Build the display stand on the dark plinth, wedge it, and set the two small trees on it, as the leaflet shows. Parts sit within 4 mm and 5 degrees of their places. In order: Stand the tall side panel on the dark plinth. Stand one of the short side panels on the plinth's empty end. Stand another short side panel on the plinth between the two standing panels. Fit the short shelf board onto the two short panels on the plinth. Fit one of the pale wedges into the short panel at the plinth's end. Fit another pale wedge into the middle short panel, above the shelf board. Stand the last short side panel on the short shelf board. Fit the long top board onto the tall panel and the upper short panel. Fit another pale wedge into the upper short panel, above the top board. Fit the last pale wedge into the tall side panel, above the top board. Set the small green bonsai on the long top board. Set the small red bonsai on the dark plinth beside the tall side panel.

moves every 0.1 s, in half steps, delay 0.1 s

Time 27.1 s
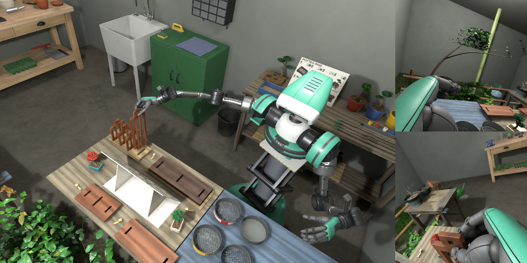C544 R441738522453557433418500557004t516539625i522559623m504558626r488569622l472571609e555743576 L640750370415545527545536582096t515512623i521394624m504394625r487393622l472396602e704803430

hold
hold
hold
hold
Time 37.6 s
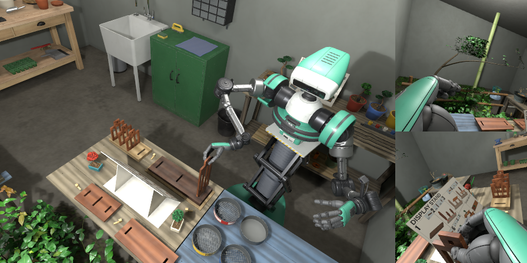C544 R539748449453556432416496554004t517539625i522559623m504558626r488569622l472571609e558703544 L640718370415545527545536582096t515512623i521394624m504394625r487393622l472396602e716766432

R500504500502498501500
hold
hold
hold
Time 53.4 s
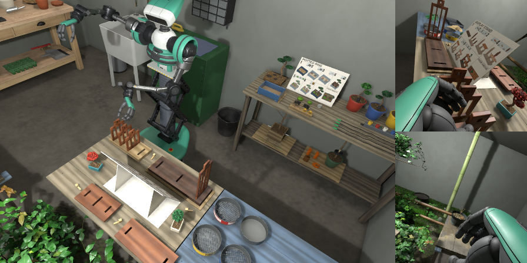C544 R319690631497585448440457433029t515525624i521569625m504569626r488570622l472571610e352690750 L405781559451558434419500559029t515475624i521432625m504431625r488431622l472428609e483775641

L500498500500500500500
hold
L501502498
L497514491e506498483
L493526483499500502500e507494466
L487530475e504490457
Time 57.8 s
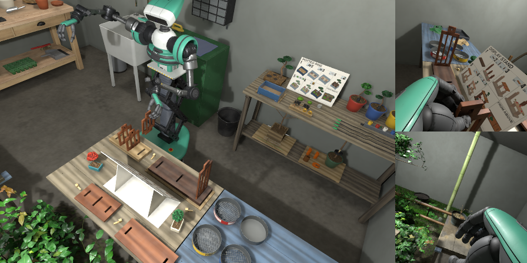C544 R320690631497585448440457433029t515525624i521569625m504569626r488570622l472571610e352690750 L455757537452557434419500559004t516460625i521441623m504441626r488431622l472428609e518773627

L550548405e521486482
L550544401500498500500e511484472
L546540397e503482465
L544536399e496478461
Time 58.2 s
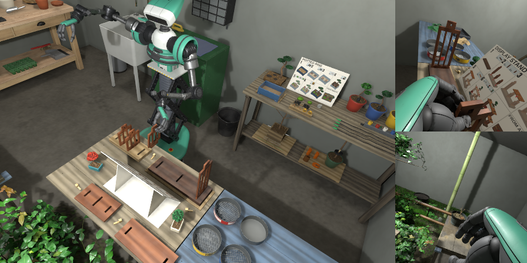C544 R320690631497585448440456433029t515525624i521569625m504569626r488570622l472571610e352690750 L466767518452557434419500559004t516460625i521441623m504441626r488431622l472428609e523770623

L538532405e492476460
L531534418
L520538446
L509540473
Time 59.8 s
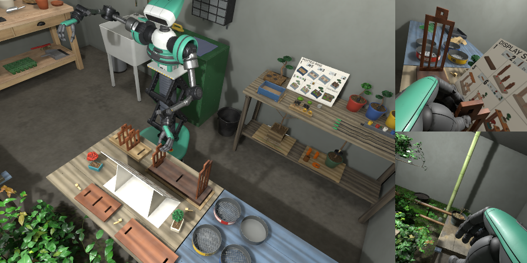C544 R320690631497585448440457433029t515525624i521569625m504569626r488570622l472571610e352690750 L474782497451558434422504562004t516460625i521441623m504441626r488431622l472428609e521766616

L500506500
hold
hold
hold
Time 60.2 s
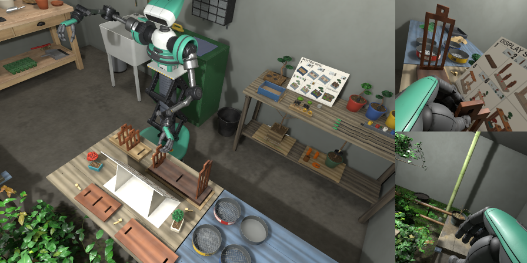C544 R320690631497585448440457433029t515525624i521569625m504569626r488570622l472571610e352690750 L474783497451558434422504562004t516460625i521441623m504441626r488431622l472428609e521767616

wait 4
L500506500
L499516502
L499522502
L502522501
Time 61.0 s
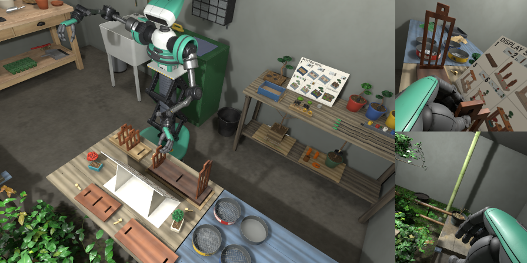C544 R320690631497585448440457433029t515525624i521569625m504569626r488570622l472571610e352690750 L474785497451558434422504562004t516460625i521441623m504441626r488431622l472428609e521767617

L500512500
hold
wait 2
Lt499496498i500506498m500505498
L502500501t501500500i500501500m500501500
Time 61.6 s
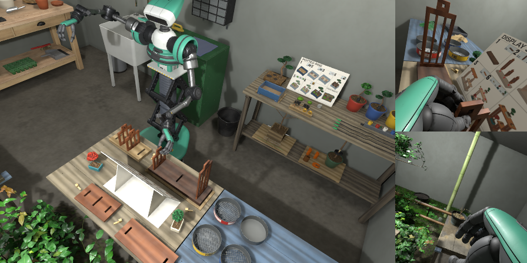C544 R320690631497585448440457433029t515525624i521569625m504569626r488570622l472571610e352690750 L474788497451558434422504562004t516460625i521441623m504441626r488431622l472428609e520767617

Lt500501500i500499500m500499500r500499500l500499500
Li500497500m500498500r500498500l500498500
Lt500500499i500497500m500497500r500497500l500497500
L503496503t500502499i500497500m500497499r500496500l500496500
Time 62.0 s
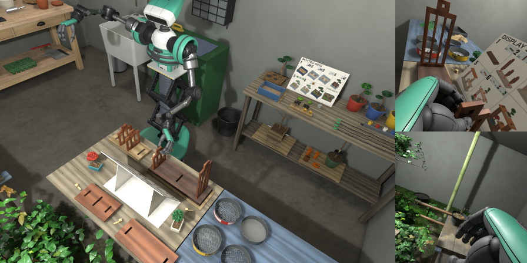C544 R320690631497585448440457433029t515525624i521569625m504569626r488570622l472571610e352690750 L474788497451558434422504562008t516463625i521439623m503440627r488430622l472427609e520767617

L511484516t499512499i500489501m500491499r500492500l500492500e527498509
L520472534t499512500i500488502l500493500
L513466551r500497500l500497500
L493470561m501499500r500501500l500501500
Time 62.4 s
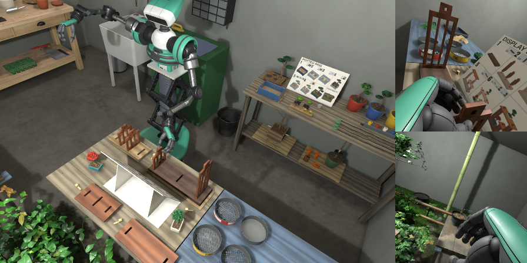C544 R319690630497585448440457433029t515525624i521569625m504569626r488570622l472571610e352690750 L476785500452558434421504562025t516471624i521429624m503432626r488423622l472420610e524767619

L460480571i500500501r500503500l500503500
L433490575i500502501r500504500l500504500e482522530
L418494576502500501500i500504500r500505500l500504500e470522528
L416496576501500503500i500504500r500505500l500505500e464520526
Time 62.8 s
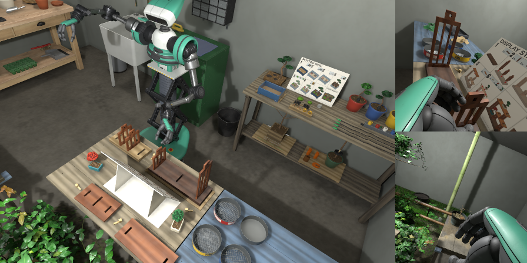C544 R320690631497585448440457433029t515525624i521569625m504569626r488570622l472571610e352690750 L470780513452558434421504562031t515475624i521426625m504431625r488425622l472422610e525771626

L418494576i500504500r500504500l500505500e460520527
L418496576r500503500e456518525
L417496574e451516522
L414498570501498503500e447514520
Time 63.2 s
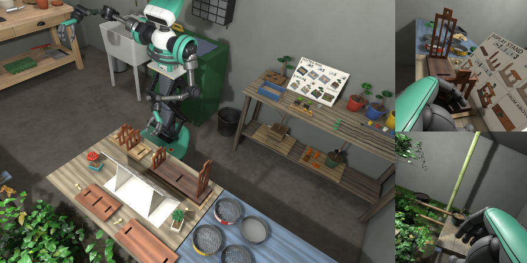C544 R320690631497585448440457433029t515525624i521569625m504569626r488570622l472571610e352690750 L453780529451558435421503561029t515475624i521431626m504431625r488430622l472428610e518775631

L410500567e441510519
L410502561501498503500e444504503
L416506550501498503500e458494482
L424508540501498503500e464488467
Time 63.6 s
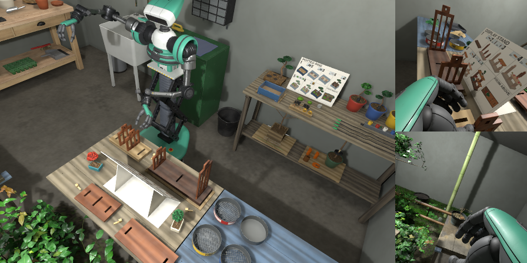C544 R319690631497585448440457433029t515525624i521569625m504569626r488570622l472571610e352690750 L435780542452558434420502560028t515475624i521431626m504431625r488431622l472428610e506777634

L438508528e466488474
L455506521502500501500e475490481
L475504513502500501500e487494489
hold
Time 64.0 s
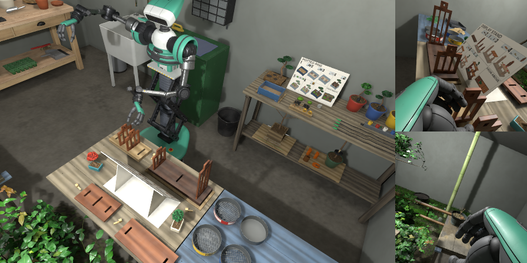C544 R320690631497585448440457433029t515525624i521569625m504569626r488570622l472571610e352690750 L422781549452558434419500559028t515475624i521431626m504431625r488431622l472428610e500775629

hold
hold
hold
hold
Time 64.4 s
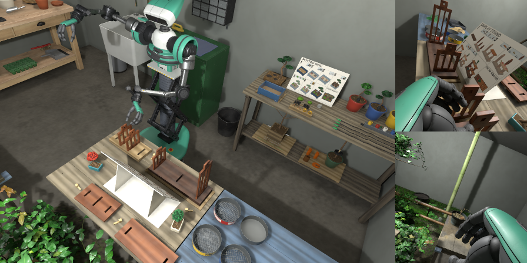C544 R320690631497585448440457433029t515525624i521569625m504569626r488570622l472571610e352690750 L420781550452558434419500559028t515475624i521431626m504431625r488431622l472428610e499774628

L501500498
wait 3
L493510489
L486520479499500502500e492492480
L480526470e492486468
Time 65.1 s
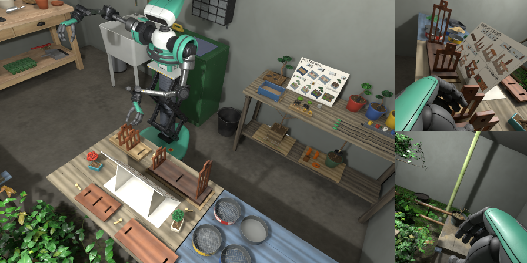C544 R320690631497585448440457433029t515525624i521569625m504569626r488570622l472571610e352690750 L421782549452558434419500559028t515475624i521431626m504431625r488431622l472428610e499774628

L480526470e489486471
L482524473
L484520478
L492512487
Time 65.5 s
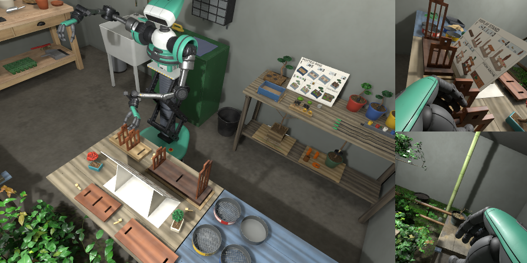C544 R319690630497585448440457433029t515525624i521569625m504569626r488570622l472571610e352690750 L416787543451557434419499559028t515475624i521431626m504431625r488431622l472428610e496772623

hold
hold
hold
Lt501487500i500506500m499506501
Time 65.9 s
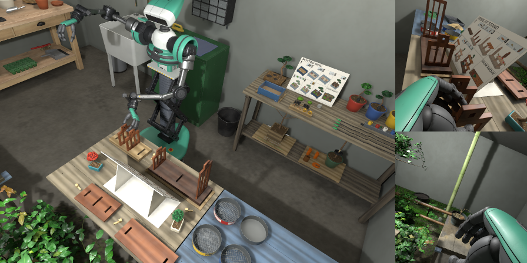C544 R320690631497585448440457433029t515525624i521569625m504569626r488570622l472571610e352690750 L415789541451557434419499559028t515475624i521431626m504431625r488431622l472428610e494771623

Lt501484499i500513497m499507501
Lt502483498m500507500
Lt502487497i499512496m500509498
Lt502485495i499512495m501509497
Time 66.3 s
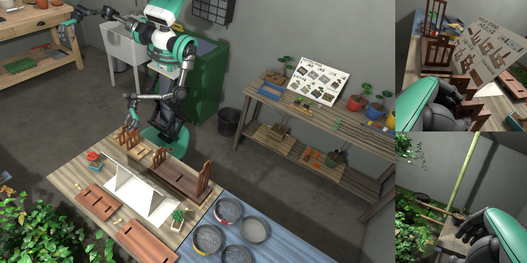C544 R319690631497585448440457433029t515525624i521569625m504569626r488570622l472571610e352690750 L415789541451557434419499559007t516462624i522441624m504438626r488431622l472428610e495771623

Lt503478492m500509497
Lt502476491m501509497
Lm501510497
Lt501475490
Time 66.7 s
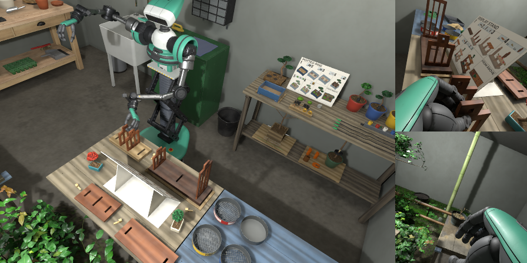C544 R320690631497585448440457433029t515525624i521569625m504569626r488570622l472571610e352690750 L415789541451557434419499559004t517460624i522441624m504441626r488431622l472428610e495771623

Lt500475489m500510496
L500498500499500502500
hold
L500500500
L500496500
L499478502
L501454503
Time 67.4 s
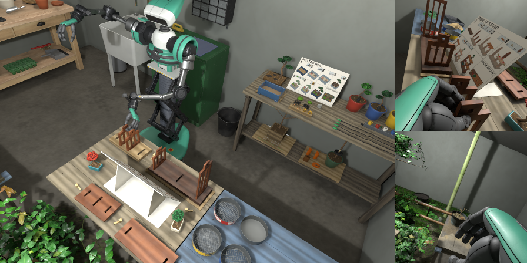C544 R320690631497585448440457433029t515525624i521569625m504569626r488570622l472571610e352690750 L415789541451557434419499559004t516460625i521440624m503441627r488431622l472428610e495771623

L506434506
L516424514
L529414522e516496490
L539406528e521496488
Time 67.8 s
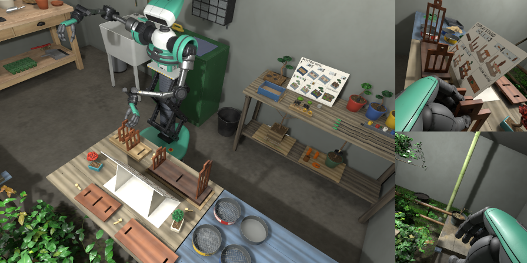C544 R319690631497585448440457433029t515525624i521569625m504569626r488570622l472571610e352690750 L416777542451557434420499559004t516460624i521440624m503441627r488431622l472428610e495771622

L548402526e521496486
L556404523e521496486
L562406516501498498500e523492482
L569410508
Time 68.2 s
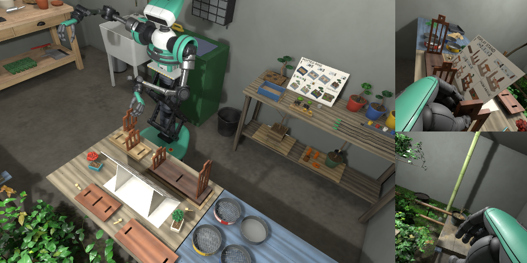C544 R320690631497585448440457433029t515525624i521569625m504569626r488570622l472571610e352690750 L426758548451557434420499559004t516460624i521440624m503441627r488431622l472428610e500770620

L577418496
L587428486
L593442474e550488483
L595456462e557488487
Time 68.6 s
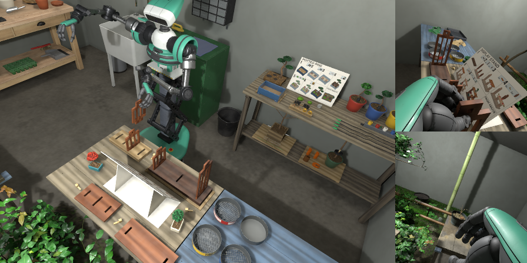C544 R319690631497585448440457433029t515525624i521569625m504569626r488570622l472571610e352690750 L441741548451557434419499559004t516460624i521440624m503441627r488431622l472428610e506768616

L595472449e561490495
L595488441e560494503
L591502433e558496509
L586514430e553496513
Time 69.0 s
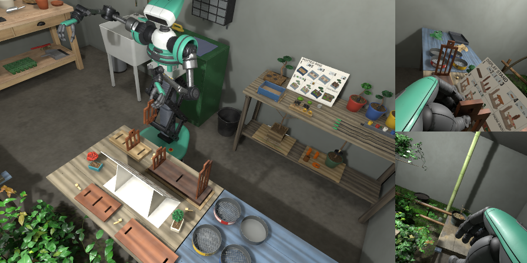C544 R320690631497585448440457433029t515525624i521569625m504569626r488570622l472571610e352690750 L460735539451557434419499559004t516460624i521440624m503441627r488431622l472428610e518766615

L579522425e546494515
L576530422e538494513
L571538420e531494508
L567544419e524494504
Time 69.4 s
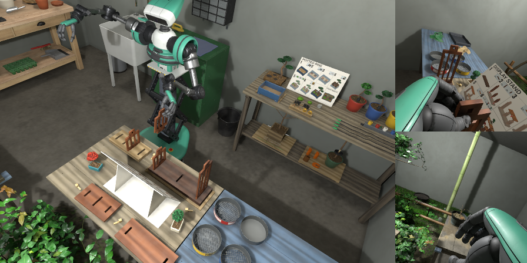C544 R320690631497585448440456433029t515525624i521569625m504569626r488570622l472571610e352690750 L477739524451557434419499559004t516460624i521440624m503441627r488431622l472428610e527765617

L561548417e517492499
L559552416e511490493
L555556417e506490487
L551558416499498497500e500486481
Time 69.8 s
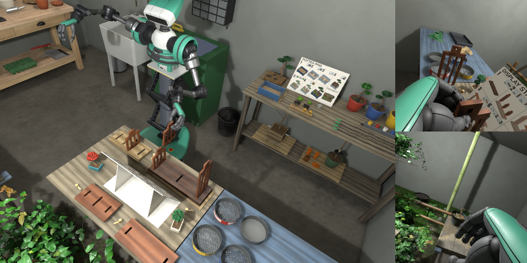C544 R320690631497585448440457433029t515525624i521569625m504569626r488570622l472571610e352690750 L490748507451557434419499559004t516460624i521440624m503441627r488431622l472428610e531764617

L547560416e494484475
L543562415e489480469
L540564416
L536564417
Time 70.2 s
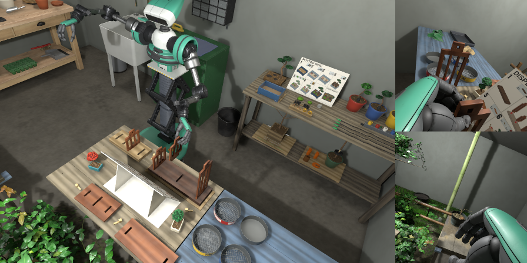C544 R320690631497585448440456433029t515525624i521569625m504569626r488570622l472571610e352690750 L500760490452557434419500559004t516460624i521440624m503441627r488431622l472428610e531760613

L531564426
L523560438
L513554462
L504546482
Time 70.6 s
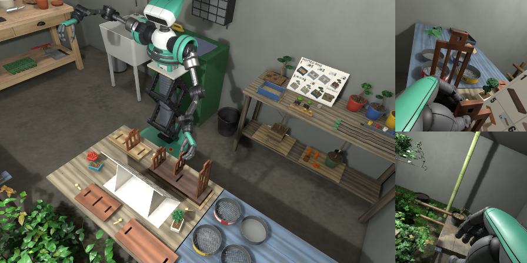C544 R320690631497585448440457433029t515525624i521569625m504569626r488570622l472571610e352690750 L507773474452557434419500559004t516460624i521440624m503441627r488431622l472428610e526755605

L499530496
hold
hold
hold
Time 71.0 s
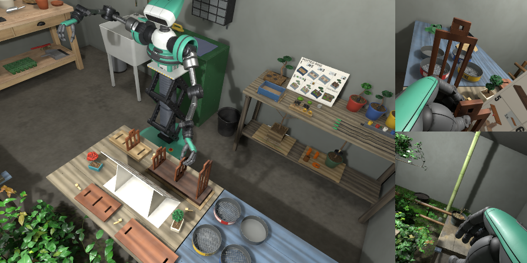C544 R320690631497585448440457433029t515525624i521569625m504569626r488570622l472571610e352690750 L508780472452557433419500559004t516460624i521440624m503441627r488431622l472428610e523755603

hold
hold
L495502503499500496500
L490506505498500493500
L487508506498502493500
